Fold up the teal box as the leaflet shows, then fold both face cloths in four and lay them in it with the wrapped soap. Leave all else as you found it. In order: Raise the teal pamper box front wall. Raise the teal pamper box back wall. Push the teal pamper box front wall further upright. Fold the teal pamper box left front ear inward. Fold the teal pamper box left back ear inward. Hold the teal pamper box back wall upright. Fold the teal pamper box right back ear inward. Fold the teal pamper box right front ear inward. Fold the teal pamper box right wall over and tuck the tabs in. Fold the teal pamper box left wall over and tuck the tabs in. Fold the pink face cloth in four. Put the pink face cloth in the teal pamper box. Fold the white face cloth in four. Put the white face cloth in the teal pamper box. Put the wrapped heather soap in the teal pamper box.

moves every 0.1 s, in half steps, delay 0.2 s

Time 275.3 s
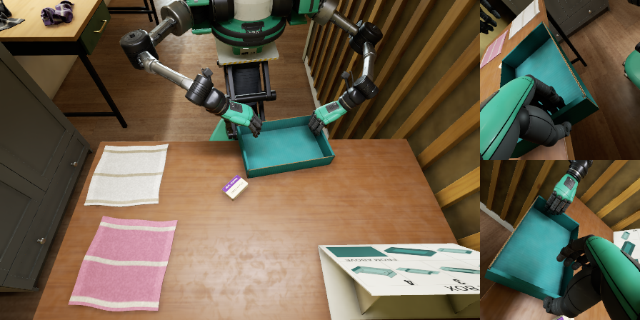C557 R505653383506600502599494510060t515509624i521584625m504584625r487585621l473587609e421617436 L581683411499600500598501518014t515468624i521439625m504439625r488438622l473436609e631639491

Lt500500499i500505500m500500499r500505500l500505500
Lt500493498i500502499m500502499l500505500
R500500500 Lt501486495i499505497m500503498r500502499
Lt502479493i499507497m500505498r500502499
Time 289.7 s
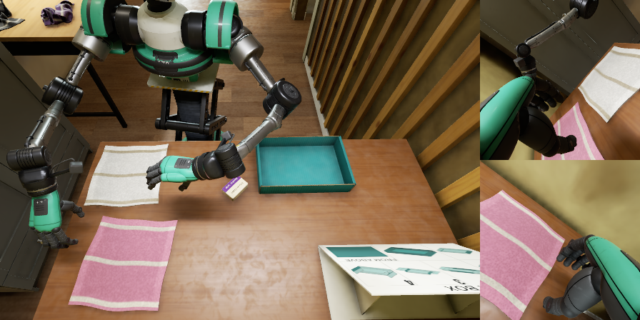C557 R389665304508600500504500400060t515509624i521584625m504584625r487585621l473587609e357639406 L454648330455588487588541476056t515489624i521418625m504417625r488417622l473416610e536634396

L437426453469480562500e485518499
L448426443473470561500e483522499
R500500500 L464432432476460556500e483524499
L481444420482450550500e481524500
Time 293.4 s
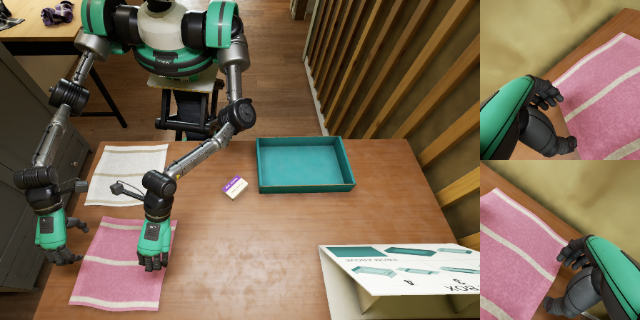C557 R392675295509600500504500400060t515509624i521584625m504584625r487585621l473587609e365637402 L445675291492600501514500599059t515490624i521416625m504416625r488416622l472414610e501641385

R504548486 L496548487
R503538495 L499540496
R500524500 L500524500
hold
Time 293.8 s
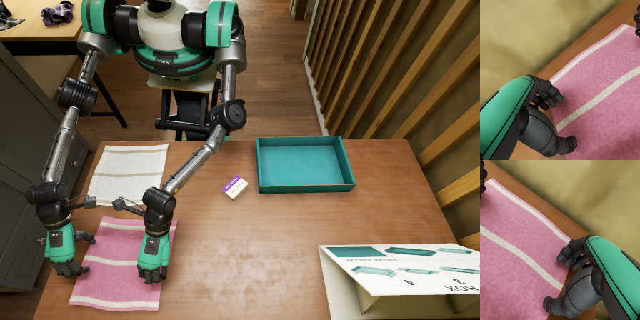C557 R393685290509600500503499400060t515509624i521584625m504584625r487585621l473587609e375633398 L444685286491600501515500599059t515490624i521416625m504416625r488416622l472414610e493640384

hold
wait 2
L500500500
hold
hold
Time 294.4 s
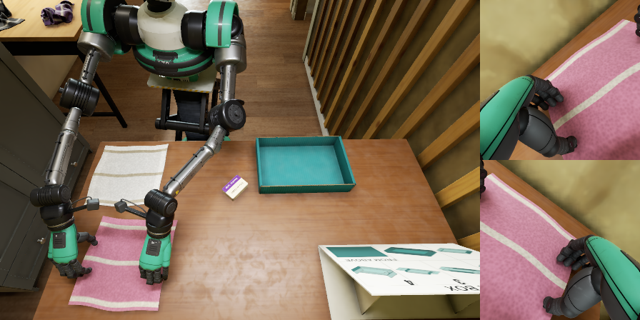C557 R393687290509600499503499400060t515509624i521584625m504584625r487585621l473587609e377633398 L444687286491600501515501599059t515490624i521416625m504416625r488416622l472414610e493641385

R500496500
hold
hold
hold
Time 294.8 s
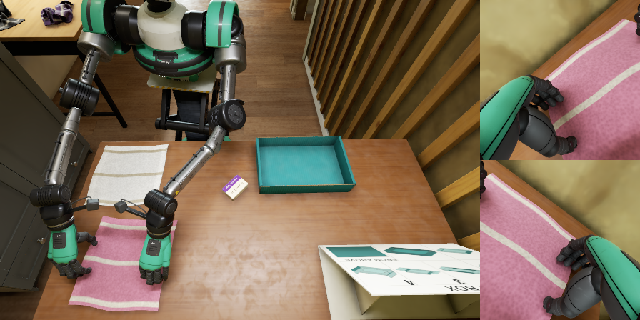C557 R393687290509600499503499400060t515509624i521584625m504584625r487585621l473587609e377633398 L443688286491600501515501599059t515490624i521416625m504416625r488416622l472414610e493641385

R501500502 L501500502
R501506502 L501504502
R499512503 L501510502
R500512500 L498510501
R500510500500502500500 L498510501
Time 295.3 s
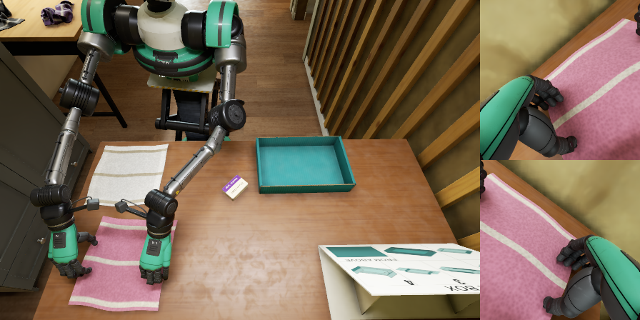C557 R393688290509600499503499400060t515509624i521584625m504584625r487585621l473587609e376634398 L444688287491600501515501599059t515490624i521416625m504416625r488416622l472414610e493642385

R500508500 L500508500
L500510500
R500508500t501500500 L500510500
hold
